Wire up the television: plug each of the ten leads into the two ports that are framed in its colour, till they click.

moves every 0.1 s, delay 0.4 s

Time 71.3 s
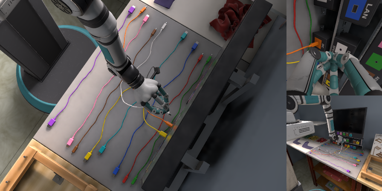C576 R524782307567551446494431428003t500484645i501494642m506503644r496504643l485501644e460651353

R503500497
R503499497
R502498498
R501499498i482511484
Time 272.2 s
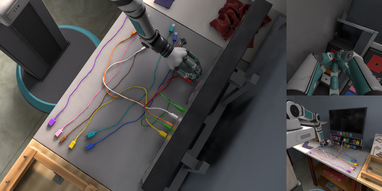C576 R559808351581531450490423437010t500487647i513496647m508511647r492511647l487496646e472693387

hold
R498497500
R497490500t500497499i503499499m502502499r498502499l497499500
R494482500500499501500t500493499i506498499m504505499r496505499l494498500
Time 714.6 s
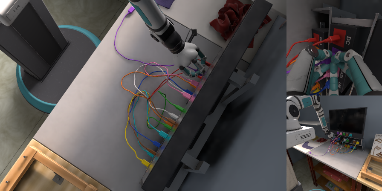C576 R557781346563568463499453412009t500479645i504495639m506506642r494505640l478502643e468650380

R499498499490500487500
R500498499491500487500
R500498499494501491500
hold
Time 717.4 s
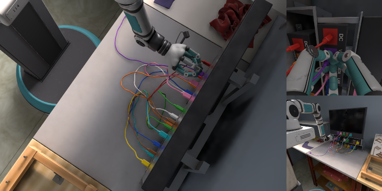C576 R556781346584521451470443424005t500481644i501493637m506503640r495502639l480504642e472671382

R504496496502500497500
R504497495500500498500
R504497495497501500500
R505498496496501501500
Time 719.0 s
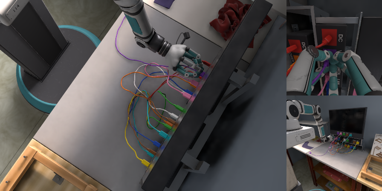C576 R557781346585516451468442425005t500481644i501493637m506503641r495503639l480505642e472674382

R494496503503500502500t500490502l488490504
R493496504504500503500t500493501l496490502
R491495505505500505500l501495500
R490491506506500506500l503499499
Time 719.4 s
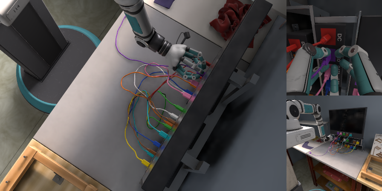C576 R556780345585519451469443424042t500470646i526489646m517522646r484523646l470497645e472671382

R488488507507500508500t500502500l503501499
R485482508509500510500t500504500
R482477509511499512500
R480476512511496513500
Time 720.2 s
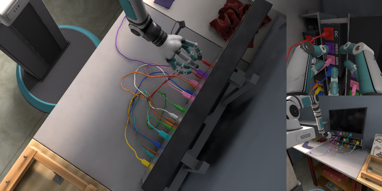C576 R546771353578549460484455412050t500467647i531490646m519526647r481526646l468490647e466643383

R479504522498481504500
R478504521498481502500
R478504522498481502500
R479504523497481502500
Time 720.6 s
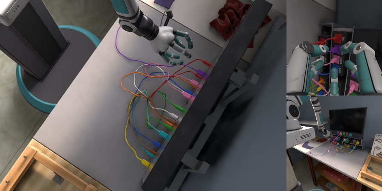C576 R537769362577560480510457410053t500466647i533490647m520528647r480528647l468489647e461633381

R479505523497481502500
R479506522497481502500
R479506522497481501500
R478507523497481501500
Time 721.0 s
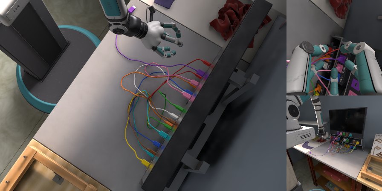C576 R528771372578562499536454419053t500466647i533490647m520528647r480528647l468489647e459632378

R478507523496481501500
R479507523496481501500
R478508523497481500500
R477508523497481500500
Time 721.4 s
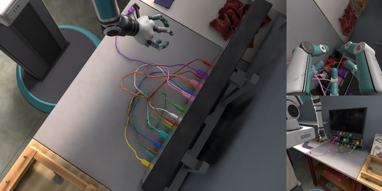C576 R519774383574565518558451435053t500466647i533490647m520528647r480528647l468489647e459633376

R478508523496481500500
R478508523496481500500
R478509523497481500500
R477510523497481499500
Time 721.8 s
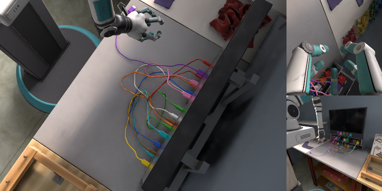C576 R509778394567567534574448456053t500466647i533490647m520528647r480528647l468489647e460635375

R477510523497481498500
R477511523497481498500
R478513522497482499500
R480515520497483499500
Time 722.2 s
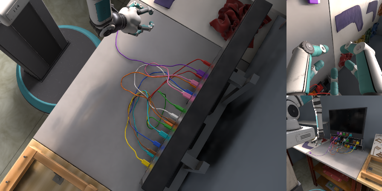C576 R500783404555568547582446482053t500466647i533490647m520528647r480528647l468489647e462638375

R481516518497485498500
R486518513498489499500
R490519509499493499500
R495512504500496500500
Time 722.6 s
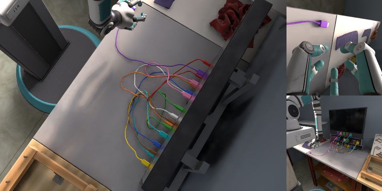C576 R490789414543570557582444507053t500466647i533490647m520528647r480528647l468489647e465643378

R497503501500499500500
hold
hold
R500507507500504500500
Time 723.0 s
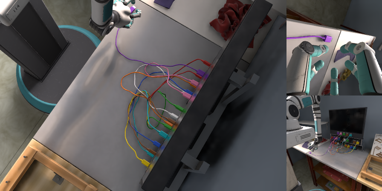C576 R486796419536570561580443519053t500466647i533490647m520528647r480528647l468489647e468650379

R500516514500507500500
R499519516500508500500
R500517514500508499500
R500514513499507500500
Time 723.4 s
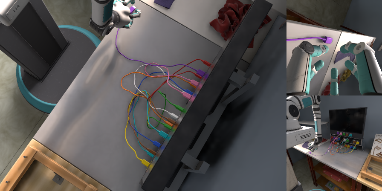C576 R486797420538570560580443517053t500466647i533490647m520528647r480528647l468489647e468651381

R501511512499505500500
R503507510500503499500
R503505508500502499500
R501504505500501500500
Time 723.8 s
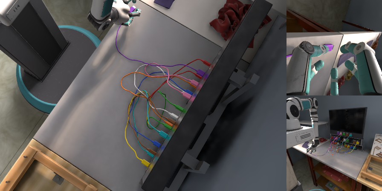C576 R486805426544571555582443508053t500466647i533490647m520528647r480528647l468489647e472660390

R499503502t500502500i498500500m499498500r501499500l502501500
R499502500t500506500i495501500m497496500r503496500l505502500
R500502499t500508500i492502500m495493500r505493500l508503500
Rt500510500i490503500m494491500r506491500l510503500
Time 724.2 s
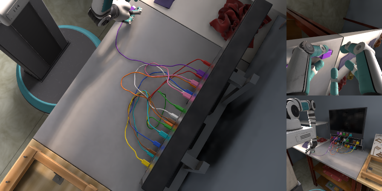C576 R488808430546571553582443505053t500466647i533490647m520528647r480528647l468489647e473663396

R499501500t500501500i489504500m493491500r507491500l500499500
Rt500500499m495493500r505493500l502499499
Rt500505498i497501497m497497497r502497497l509500496
Rt500509496i494502494m496494494r504494494l515502494
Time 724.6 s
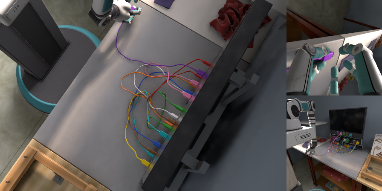C576 R488809430546571553582443505038t500473647i526492647m516522647r484522647l473493647e473664396

Rt500512495i491503493m494492493r505492493l518502492
Rm496494495r504494495l516499493
Rt500510496m497496498r503497498l514498494
hold
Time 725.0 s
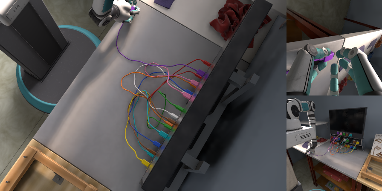C576 R488810430546571553582443505024t500475646i517495644m510514644r490514644l475496646e473665396

Ri499500500m499499500l512495496
hold
hold
hold
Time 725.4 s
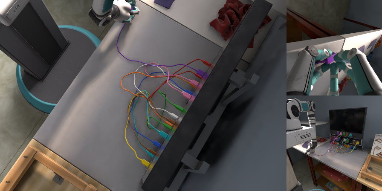C576 R488810430546571553582443505014t500478645i511496640m507509641r493509640l479502643e473665396

R498490496500502500500t500511495i496502498m497496497r502497498l515495494
R497481493501504500500t500511494i496502497r503496497l516495493
R498472489502506500500
R498466485502509500500i497502498
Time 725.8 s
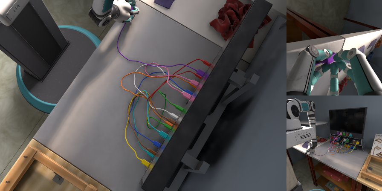C576 R488810430546571553582443505014t500478645i511496640m507509641r493509640l479503643e473665396

R499463482502512501500
R499463480503514501500
R500466479503516500500
R501469479503517500500
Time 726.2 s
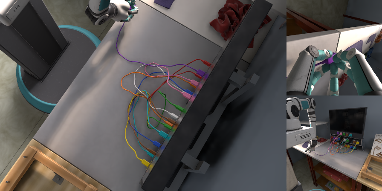C576 R488799425551570550582443496011t500479645i509495639m507508640r494508639l480504643e471654392

R502473480504516500500
R503476480504516499500
R503478479503516499500
R504479478503516499500
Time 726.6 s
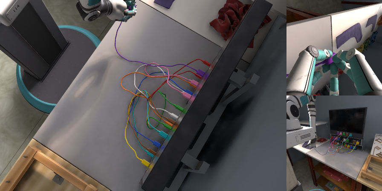C576 R488784416560569540580445475011t500479645i508495639m507508640r494508639l480504643e466640389

R505479477503516499500
R505480476503517499500
R505481475503517499500
R505482475503516498500
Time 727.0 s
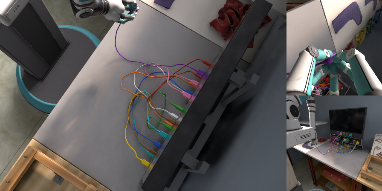C576 R490774407569566528571446454011t500479645i508495639m507508640r494507639l480504643e461632386

R505483474503516498500
R506484473502516498500
R506485473502516498500
R506485472502517498500
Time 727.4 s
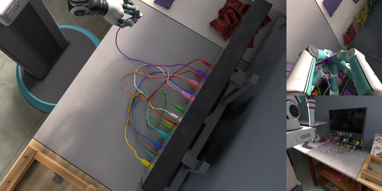C576 R493766396575564514556448436011t500479645i508495639m507508640r494507639l480504643e456625385

R505486472503517497500
R505487471503516497500
R506488470502516498500
R508488469501517498500
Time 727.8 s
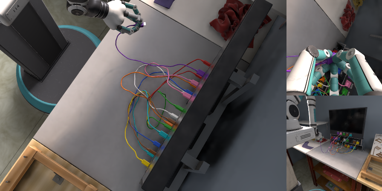C576 R497760383578562497537449422011t500479645i508495639m507508640r494507639l480504643e452619384

R512488467501517497500
R516489465501516497500
R521493464501513497500
R526496464501510498500
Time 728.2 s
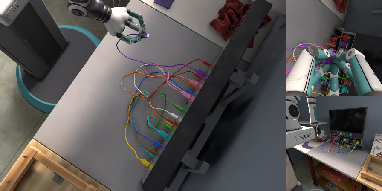C576 R500755370578560480515452414011t500479645i508495639m507508640r494507639l480504643e448616383

R530499466501507499500
R532502470500504499500
R530504475500503499500
R527504479
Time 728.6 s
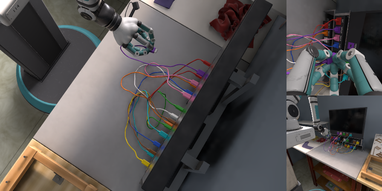C576 R510752354575557466496453412011t500479645i508495639m507508640r494507639l480504643e447615380

R524504482
R521505483500501500500
R521506484
R520507486
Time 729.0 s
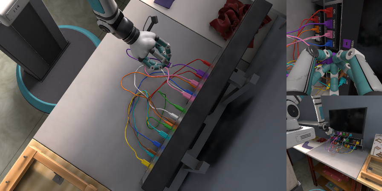C576 R524754343573557463491454412011t500479645i508495639m507508640r494507639l480504643e450620376

R517507488
R514504490
R507502495
hold
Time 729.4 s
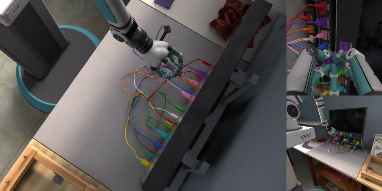C576 R534757336573557462490454412011t500479645i508495639m507508640r494507639l480504643e454626373

R498499500
hold
hold
hold
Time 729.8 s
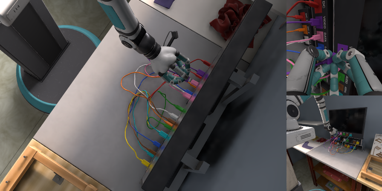C576 R538759333573557462490454412011t500479645i508495639m507508640r494507639l480504643e455629371

hold
hold
R501498498501501502500
R504498497503501504500
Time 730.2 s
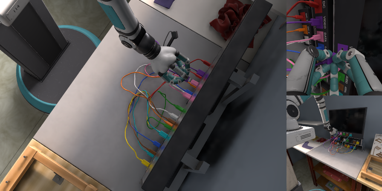C576 R538758333573557462490454412011t500479645i508495639m507508640r494507639l480504643e455629371

R506497496505502505500
R506497496505502506500
R506496496505502506500
R506497495505502505500
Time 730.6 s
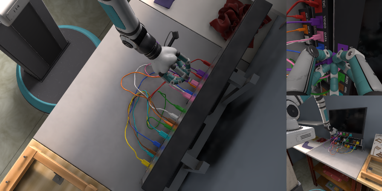C576 R539758333571560463491455411011t500479645i508495639m507508640r494507639l480504643e455628371

R506497495504501504500
R506498495503500503500
R506498495502500502500
R505499496
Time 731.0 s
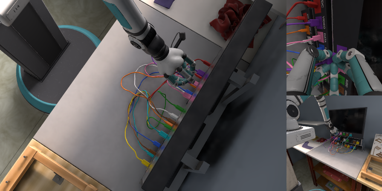C576 R542758331564568465491461408011t500479645i508495639m507508640r494507639l480504643e454627371

R503499497
R502498497
R501498497
hold
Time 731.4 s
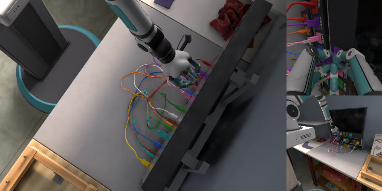C576 R545758329562571467493464407011t500479645i508495639m507508640r494507639l480504643e454628371

hold
hold
hold
hold
